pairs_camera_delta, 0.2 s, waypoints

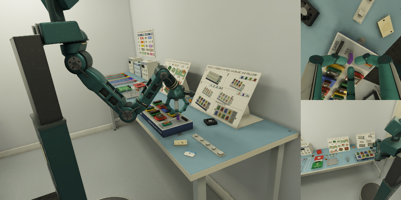R 142 74 1041, 9 94 32, -92 20 -33, 22, tips 0 -19 136, 17 10 136, -16 9 136. Base. Camera 509, -11 -94 -32

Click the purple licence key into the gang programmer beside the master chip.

position x=+0 y=-3 z=+0 rotation rx=+0.4 ry=+0.1 rz=-0.5 grip=+1 thumb thumb_x=+0 thumb_y=+0 thumb_z=+0 index index_x=+0 index_y=+0 index_z=+0 middle middle_x=+0 middle_y=+0 middle_z=+0
